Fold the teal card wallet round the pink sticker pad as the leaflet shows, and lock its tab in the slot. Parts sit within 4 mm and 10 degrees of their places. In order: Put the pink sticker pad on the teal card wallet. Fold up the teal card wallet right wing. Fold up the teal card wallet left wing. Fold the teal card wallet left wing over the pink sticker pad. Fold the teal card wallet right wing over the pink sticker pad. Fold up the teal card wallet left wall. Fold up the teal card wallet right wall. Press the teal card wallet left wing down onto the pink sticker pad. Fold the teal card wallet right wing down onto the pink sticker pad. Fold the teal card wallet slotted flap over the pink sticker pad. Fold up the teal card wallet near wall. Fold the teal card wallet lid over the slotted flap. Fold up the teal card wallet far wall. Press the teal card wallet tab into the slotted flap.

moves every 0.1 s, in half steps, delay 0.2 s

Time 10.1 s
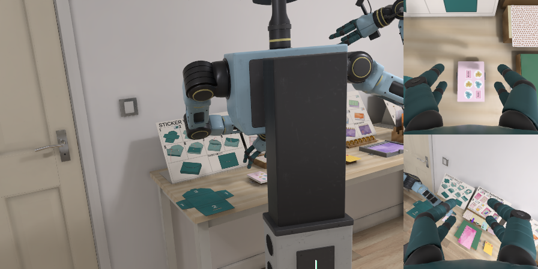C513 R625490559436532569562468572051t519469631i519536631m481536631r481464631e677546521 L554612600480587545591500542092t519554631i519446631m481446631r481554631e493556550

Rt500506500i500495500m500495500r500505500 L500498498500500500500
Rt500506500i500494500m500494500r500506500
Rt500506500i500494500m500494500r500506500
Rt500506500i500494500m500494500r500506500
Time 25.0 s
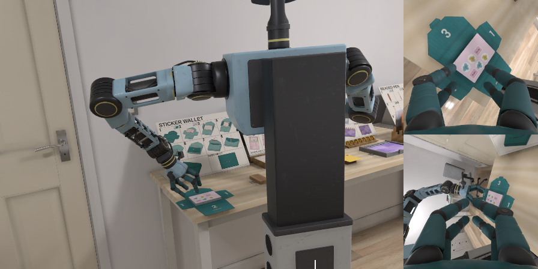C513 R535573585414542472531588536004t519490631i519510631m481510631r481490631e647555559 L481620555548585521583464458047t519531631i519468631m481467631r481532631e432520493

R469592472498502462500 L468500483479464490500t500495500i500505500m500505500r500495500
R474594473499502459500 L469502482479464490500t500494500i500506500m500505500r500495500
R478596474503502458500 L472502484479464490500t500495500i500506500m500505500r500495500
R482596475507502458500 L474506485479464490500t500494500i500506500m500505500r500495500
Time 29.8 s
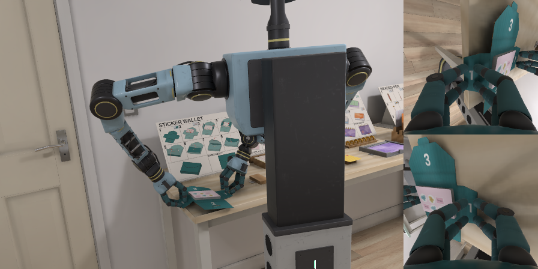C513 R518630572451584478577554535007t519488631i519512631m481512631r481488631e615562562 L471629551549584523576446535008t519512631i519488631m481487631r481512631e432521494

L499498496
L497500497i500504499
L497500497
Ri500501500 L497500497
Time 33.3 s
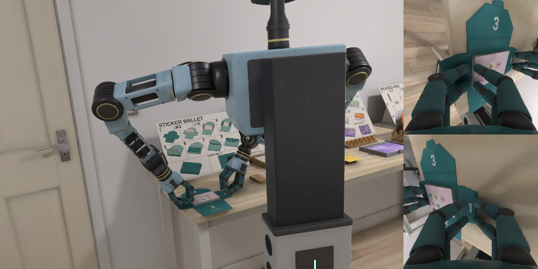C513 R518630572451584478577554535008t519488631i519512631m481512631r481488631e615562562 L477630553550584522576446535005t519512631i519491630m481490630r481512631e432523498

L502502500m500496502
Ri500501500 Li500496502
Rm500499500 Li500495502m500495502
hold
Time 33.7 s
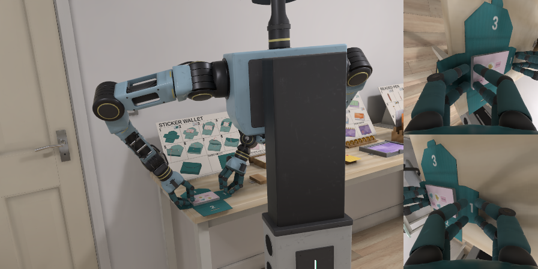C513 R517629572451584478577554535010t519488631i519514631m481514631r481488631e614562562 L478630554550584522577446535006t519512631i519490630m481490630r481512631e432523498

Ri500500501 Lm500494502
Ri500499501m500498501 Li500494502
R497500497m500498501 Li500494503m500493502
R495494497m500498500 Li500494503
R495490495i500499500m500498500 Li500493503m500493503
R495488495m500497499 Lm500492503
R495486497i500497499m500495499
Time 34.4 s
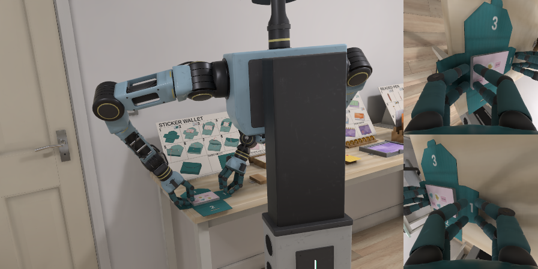C513 R517629572451584478577554535010t519488631i519514632m481514632r481488631e614562562 L478630554550584522576446535006t519512631i519490630m481490630r481512631e432523498

R495486497i500495499m500494498 Li500492503
R493484495i500495498 Lm500491503
R489484494i500494498m500493498 Li500492503
R486484491m500493498
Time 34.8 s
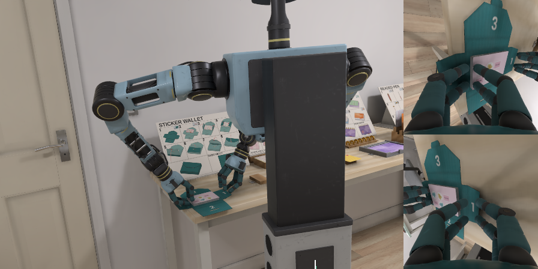C513 R516627572451584478577554535011t519488631i519515632m481515632r481488631e614561563 L478630554550584522576446535006t519512631i519489631m481490631r481512631e432523498

R481486490i500494498m500493498 Li500491503
R479488488i500494498m500492497 Lm500491503
R477492489i500495498
R479494488i500498500m500498499
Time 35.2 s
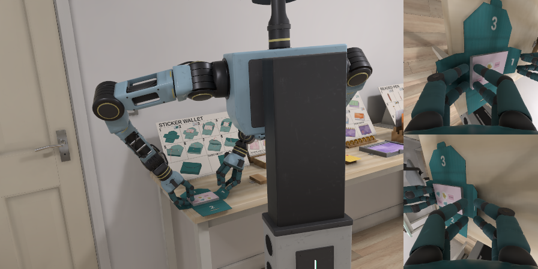C513 R515624571451584478577554535007t519488631i519511631m481511631r481488631e614561563 L478630554549584522577446535007t519512631i519489631m481489631r481512631e432523498

R479498490i500501501 Lm500490503
R481500490i500502501m500501501
R479504488i500503501m500504501 Li500490503
R479506490i500504501m500504501
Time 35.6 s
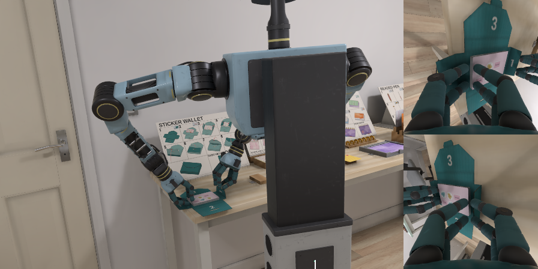C513 R511624569451584478577554535003t519488631i519507630m481507629r481488631e611561563 L478630554550584523576446534007t519512631i519489631m481489631r481512631e432523498

R482508492i500504501 Lm500489503
R491504496i500504501m500502501
R504498501i500503501
R515492505i500503501 Li500489503
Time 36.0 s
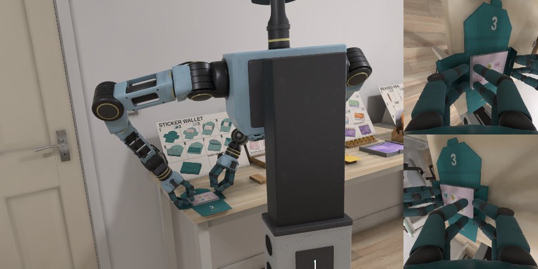C513 R507625567451584477577554535006t519488631i519511630m481511630r481488631e607561562 L478630554550584523576446534007t519512631i519489631m481489631r481512631e432523498

R523488509i500501501
R527488511 Lm500488503
R524488509i500499500
R518488506 Li500489503
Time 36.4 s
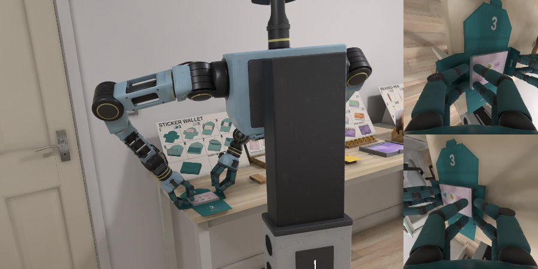C513 R510623568451584478577554535009t519488631i519513631m481512631r481488631e609561563 L478630554550584522576446534007t519512631i519489631m481489631r481512631e432523498

R507488503
R502488500
hold
Li500489503
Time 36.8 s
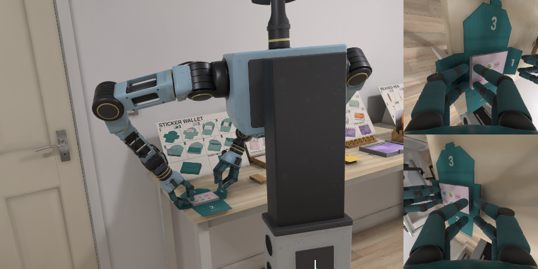C513 R512621570451584478577554535008t519488631i519513631m481512631r481488631e612560564 L478629554550584523576445534007t519512631i519488631m481488631r481512631e432523498

Lm500488503
R500500500
hold
R498500498 Lt500499500i500495502m500494502r500499500
R484498491 L499500496t500496499i500504499m500504499r500494498
R468498483 L497492495t500492497i500512495m500512495r500488495
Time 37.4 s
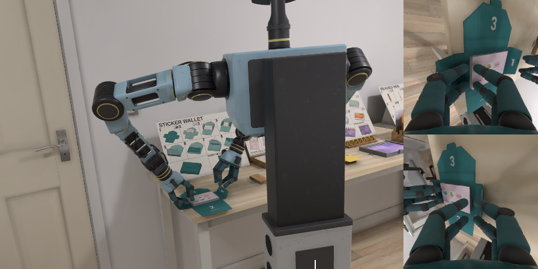C513 R512621570451584478577554535008t519488631i519512631m481512631r481488631e612560564 L478630554550584523576445534007t519512631i519488631m481488631r481512631e432523498

R449500474 L492484493500498500500t500489495i500517492m500517492r500483492
R442506468 L488476490t500502501i500498501m500498501r500503502
R439512466 L476478485m500496502
R444518469 L467484481
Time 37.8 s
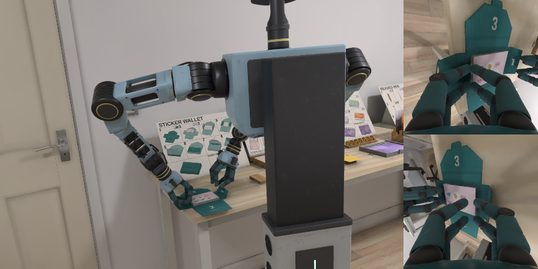C513 R507621568451584477577554534008t519488631i519512631m481512631r481488631e608560563 L477629553550584522576446535000t519507629i519495629m481494629r481506629e432523497

R454522475 L460492478
R466522483 L459498480
R481518490 L468502483
R492516493 L477506489
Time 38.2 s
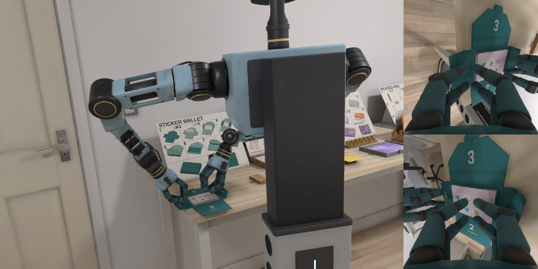C513 R497624563451584477577554535008t519488631i519512631m481512631r481488631e598560560 L472626551549584523576446535003t519510631i519491631m481490631r481509631e432520491

R500514498 L488506492
R502512498 L495506495
hold
R503506497
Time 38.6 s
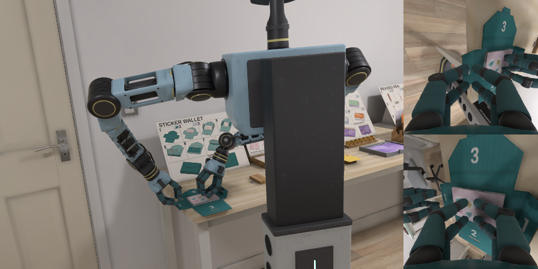C513 R495627562451584477577554535008t519488631i519512631m481512631r481488631e594561558 L467627548550584523576445535003t519510631i519490631m481490631r481510631e432520490

hold
Ri500503501m500503501
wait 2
Ri500505502m500504502
Rm500505502
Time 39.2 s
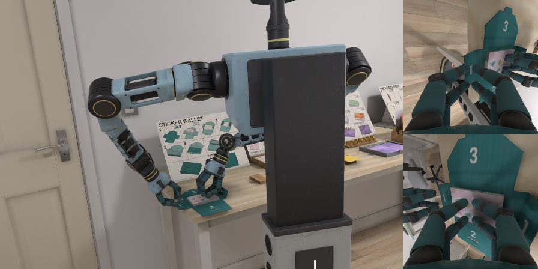C513 R495628561450584478576554535005t519488631i519510630m481510630r481488631e594561558 L466627548549584523576446535003t519510631i519490631m481490631r481510631e432520490

Ri500506502
Rm500506502 L502500500t500502500i500498500m500498500r500502500
Ri500506502 L502504500
Ri500507502m500507502 L502510498r500502500
L502512498
Ri500507502 L504510499
Ri500507502m500507502 L506506501
R504504499 L509504502
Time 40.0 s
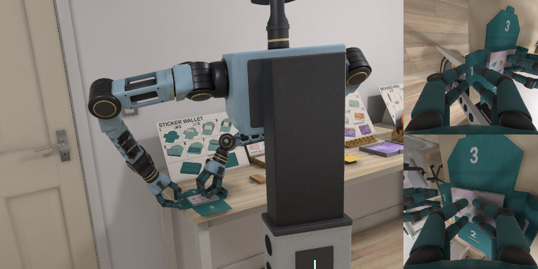C513 R494628561450584478576554535006t519488631i519510630m481510630r481488631e594561558 L466629548549584523576445535007t519512631i519489631m481488631r481512631e432520491

Ri500508503m500507503 L509502502
Rm500508503 L509500504
L509496502
L509494502
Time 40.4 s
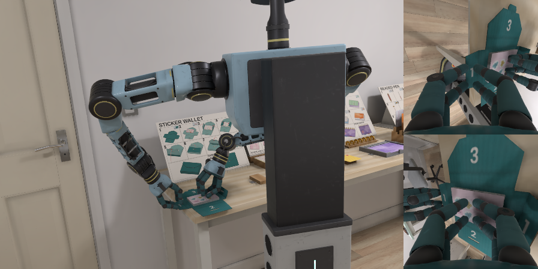C513 R494627561450584478576554535006t519488631i519511630m481511630r481488631e594561558 L467630548549584523576445535007t519512631i519489631m481488631r481512631e432521493

L509494502
L511494504
Ri500508503m500508503 L509492504
L509492502m500503499
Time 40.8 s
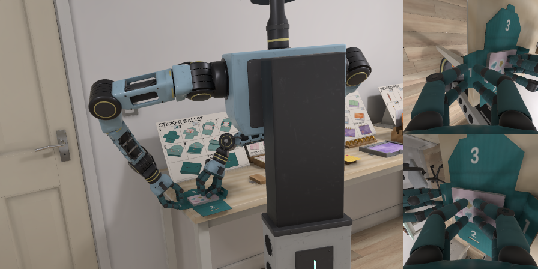C513 R494627561450584478576554535007t519488631i519511631m481511631r481488631e594561558 L468630549549584523576446535009t519512631i519487631m481486631r481512631e432521493

Lm500505499
Ri500508502m500508502 Li500504499
Li500505499m500506499
Ri500509502 Lm500507498
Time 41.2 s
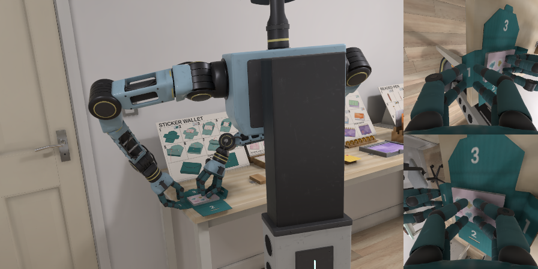C513 R495627562450584478576554535007t519488631i519512631m481512631r481488631e594561558 L468629549549584523576446535010t519512631i519485632m481485632r481512631e432521492

Li500506499m500507498
Rm500508503 Lm500507498
Li500506498m500507498
Li500506498m500508498
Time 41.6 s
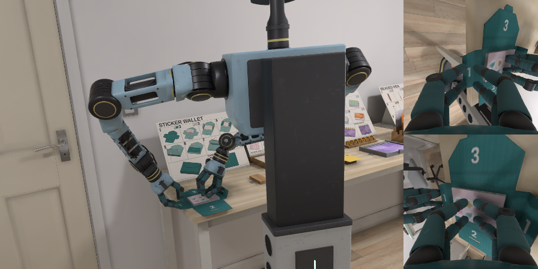C513 R495627562450584478576554535008t519488631i519512631m481512631r481488631e594561558 L468629549549584523576446535009t519512631i519486632m481486632r481512631e432521492

Li500506498m500508497
Ri500508503
hold
hold
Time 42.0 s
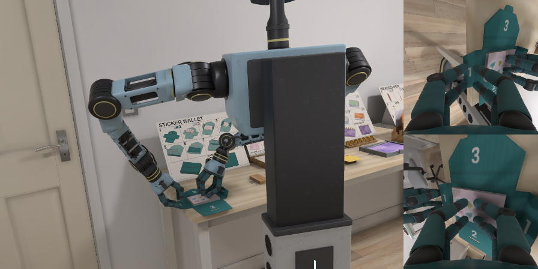C513 R495627562451584478576554535008t519488631i519512631m481512631r481488631e594561558 L468629549549584523576446535008t519512631i519488632m481487632r481512631e432521492

Ri500507503 Li500505498
L509498502
L511494502
L513490503
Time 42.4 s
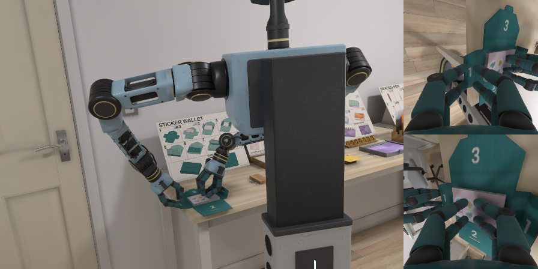C513 R495627562451584478577554535008t519488631i519512631m481512631r481488631e594561558 L468629549549584523576446535007t519512631i519488631m481488631r481512631e432521492

L513486503
Ri500507502m500507502 L515484505
L518484506
L520486508i500504499
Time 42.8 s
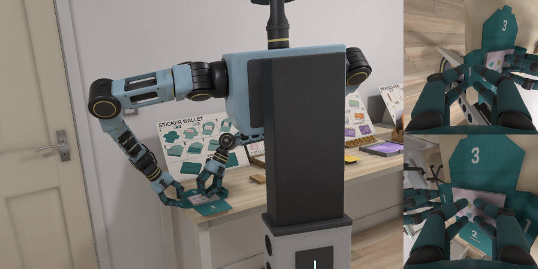C513 R495627562451584478577554535008t519488631i519512631m481512631r481488631e594561558 L469627549549584523577446535007t519512631i519488631m481488631r481512631e432520491

L522488507
L523490509i500501500
L523492509i500498502m500498501
L523494509i500496502m500495502
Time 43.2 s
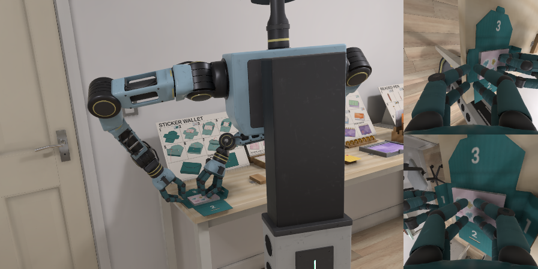C513 R495627562451584478577554535008t519488631i519512631m481512631r481488631e594561558 L471625550549584523576446535002t519512631i519493629m481492629r481512631e432520490

L522496507i500494503
L523500509i500493503
L524502509i500492503
L524506509i500492503
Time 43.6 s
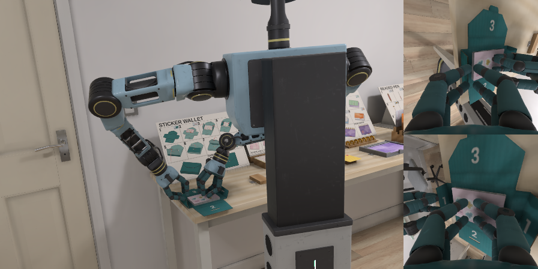C513 R495627562450584478577554535008t519488631i519512631m481512631r481488631e594561558 L474623552549584523576446535002t519512631i519494629m481490631r481512631e432520491

Rm500506503 L520508508i500491503m500499500
L513508505i500490503
L502502500i500490503
R502504498m500507502 L490494494i500489503
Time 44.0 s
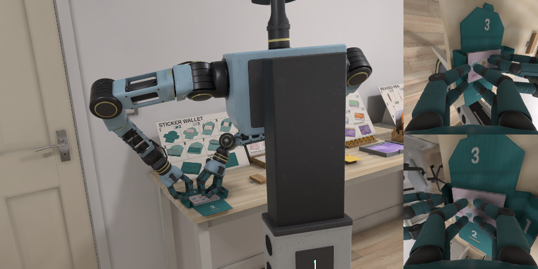C513 R495627562450584478576554535008t519488631i519512631m481512631r481488631e594561558 L478624553549584523576446535003t519512631i519492630m481489631r481512631e432521493

R502498498 L481490490i500499500
R503490497 L477490487i500504499
R510480500i500506502 L474494485
R515476501 L475496487
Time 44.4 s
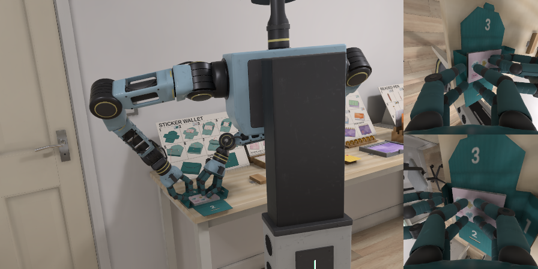C513 R495627562451584478577554535008t519488631i519513631m481512632r481488631e594561558 L477624553549584523576446535012t519512631i519483632m481488631r481512631e432521493

Ri500498499m500498499
R506490501i500495498m500495498 L494498493
Ri500494498
R502498500m500496499
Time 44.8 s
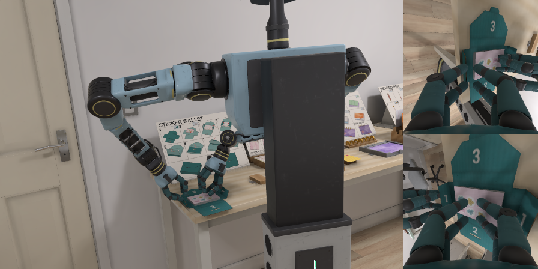C513 R496624562451584478577554535013t519488631i519518633m481518633r481488631e597560560 L472623551549584523576445535008t519512631i519487632m481488631r481512631e432519490

hold
hold
R524490509t500502500i500497500m500497500r500502500 L495500495498500502500
R545482519t500504498i500495498m500495498r500505498 L486502491499500504500
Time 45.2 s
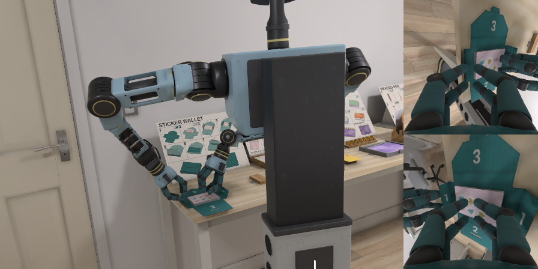C513 R496624562451584478577554535008t519488631i519512631m481512631r481488631e597560560 L472623551550584523576445535008t519512631i519487631m481488631r481512631e432519489

R568480528t500501500i500499500m500499500r500501500 L479504488497500505500
R576484530i500499500m500499500r500501500 L479504488497500505500
R579494532t500499501i500501501m500501501 L479506488497500507500
R577504532501498496500 L479506490
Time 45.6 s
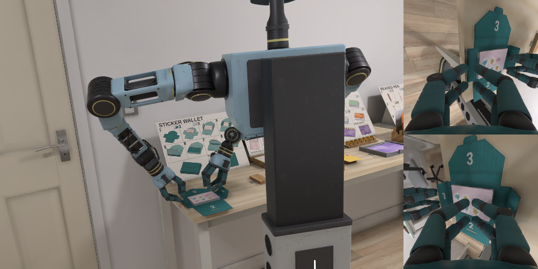C513 R502621565451584478577554535002t519491630i519509630m481509630r481491631e603560562 L470624550548585522577447536008t519512631i519487631m481488631r481512631e432519489

R570514530503498493500 L481506490499500506500
R563520527504500491500 L486506491497500505500
R549524520502500491500 L488506492
R538522514503500493500 L492504493498500502500
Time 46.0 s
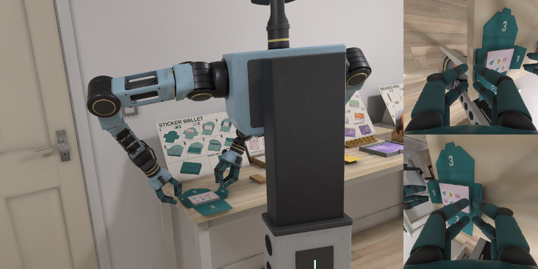C513 R514621570452585478577553535004t519490631i519510631m481510631r481490631e614559565 L466625548546586521578450536008t519512631i519487631m481488631r481512631e432518488

R522516507
hold
hold
hold
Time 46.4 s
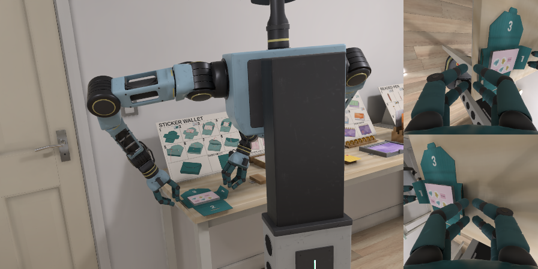C513 R521625574455587480579549536004t519490631i519510631m481510631r481490631e618559565 L464626547544587520579451537008t519512631i519487631m481488631r481512631e432518488

hold
R500508498502500498500t500498500i500502500m500502500r500498500 L504506501500500502500
R498516498501500496500 L509514504499502504500
R493518495r500498500 L516518507
R486514493 L525514511
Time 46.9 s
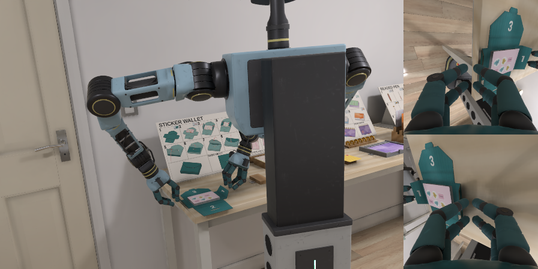C513 R522626574456587480580548536005t519489631i519510631m481510631r481490631e618559565 L464626547544588520579452537008t519512631i519487631m481488631r481512631e432518488

R484508491500500502500 L534508513500500500500
R483502489499500504500 L538502514501500496500
R485500489498500509500 L540500516504498491500
R486498491495500513500 L540498516508498488500
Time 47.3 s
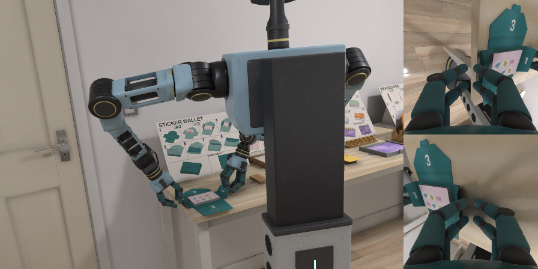C513 R519629573457588480580547536008t519488631i519512631m481512631r481488631e614560564 L467629549543588519580453536008t519512631i519487631m481488631r481512631e432520492

R484502491493500516500 L536500513507500486500
R484504491493500516500 L531502512507500486500
R483504489 L524504509506500489500
R483502487t500499500 L520504508r500501500
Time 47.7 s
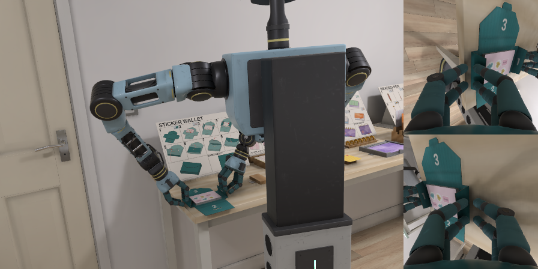C513 R516629572452585478577553535007t519488631i519512631m481512631r481488631e614561563 L474629552548585522577447536008t519512631i519487631m481488631r481511631e432522495

R485502489 L518502506
R488500492 L515500505
R492496493 L513494503
R493492495 L511492504r500501500
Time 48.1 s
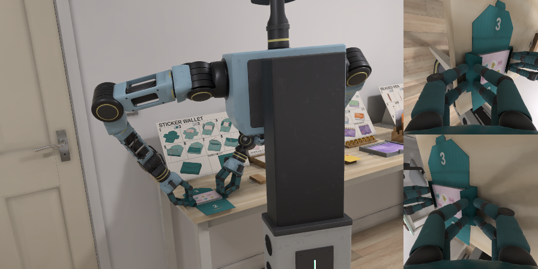C513 R513629570448582476575557534008t519488631i519512631m481513631r481488631e612562562 L477630553552582524574443534008t519512631i519488631m481488631r481511631e432524497

R493490495i500497499m500497499 L511490502i500503499m500503500
R493488495m500495499 L511488502
R492486493i500494498m500494498 L513488501i500506498m500505499
R492486492i500493498m500492498 L513488503
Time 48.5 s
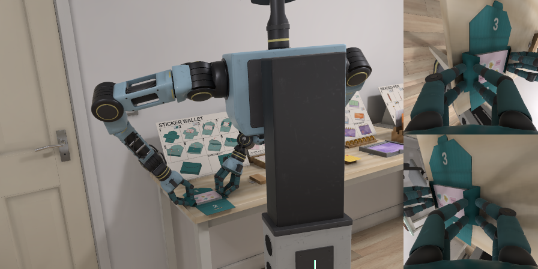C513 R513629570449583476575556534012t519488631i519516632m481516632r481488631e612562562 L478629554552582524575443534011t519512631i519484632m481485632r481512631e432523496

R490490490i500492498m500491497 L515492503i500506498m500505498
R490492492i500492498m500491497 L513494503500500500500m500503499
R499498496502500500500t500501500m500492498 L504498499498500502500i500503500
R511500504503500495500i500493497m500492497 L493500495497500507500
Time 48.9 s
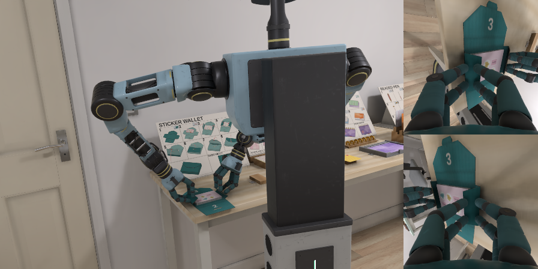C513 R512627569449582476575557534012t519487631i519515632m481515632r481487631e611561562 L479627554552582524575443534006t519512631i519489630m481489631r481512631e432523496

R520506506503500493500t500503499r500503499 L486504491498500509500i500501500m500500501
R524508509503500493500t500504498 L481508488497500507500m500498501
R522512507t500505498m500493497r500505498 L483512489i500498501
R515510505t500506498i500494498r500506498 L488512492i500497501m500498500
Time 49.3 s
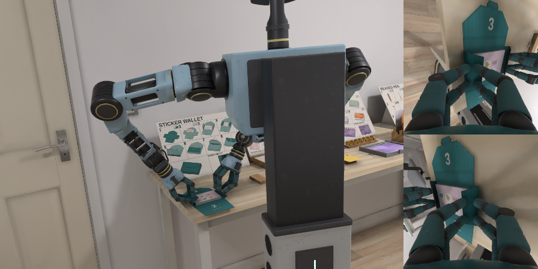C513 R512627570450584477576555535011t519485632i519512631m481512631r481485632e611561563 L478627554550584523576445535004t519512631i519491630m481491630r481512631e432522495

R504508499498500502500t500507498r500507498 L500508498502500498500
R495504495497500507500 L509504502503500495500
R486502493498500509500t500508498r500508498 L518502506503500493500
R483500489497500507500t500508497m500492497r500508497 L520500506503500493500
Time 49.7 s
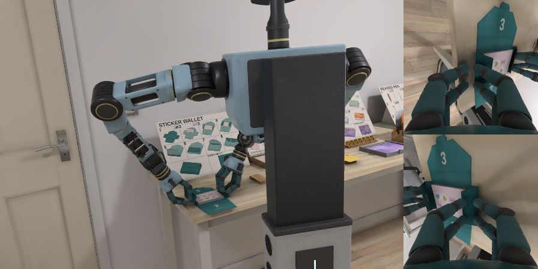C513 R515629571451585478577553535011t519485632i519512631m481512631r481485632e612561563 L476629553549584522576446535006t519512631i519489631m481488631r481512631e432523496

R484496491t500508497i500492497 L518496506
R488492490498500502500t500508497m500491497r500508497 L513492505
R490490492t500508497i500491497m500490497r500508497 L513490503
R490490492t500509497 L515490503
